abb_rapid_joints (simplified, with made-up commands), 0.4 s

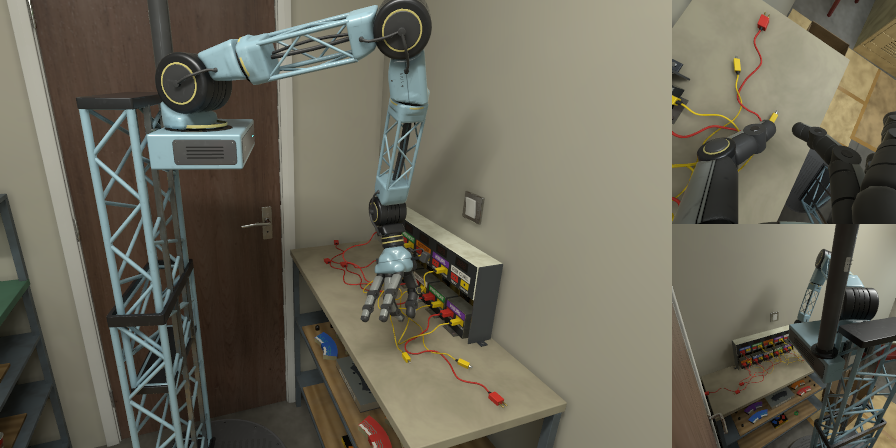R joints 21 71 18 116 63 -44 63, 580 -145 146, 13 -42 -90, -78 -60 17, 21, tips 0 -23 176, 30 124 157, 0 21 178, -30 125 157. Torso joints 954. Base. Camera 285 -1076 737, 11 94 -34, 99 -11 2
MoveAbsJ [20.7,71.0,17.9,116.4,63.0,-44.3,62.8], v10, fine, tool0;
g_MoveTo 21.2;
Set_thumb [0.0,-23.3,176.0];
Set_index [30.3,124.4,156.9];
Set_middle [0.0,21.2,177.8];
Set_ring [-30.3,124.5,156.9];
Set_torso [954.1];
Set_base [0.0,0.0,0.0];

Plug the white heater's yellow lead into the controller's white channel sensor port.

MoveAbsJ [22.5,77.0,20.7,109.7,68.8,-47.7,77.8], v150, fine, tool0;
g_MoveTo 21.4;
Set_thumb [0.0,-23.2,176.0];
Set_index [30.3,124.1,157.6];
Set_middle [0.0,21.5,177.9];
Set_ring [-30.3,124.4,157.0];
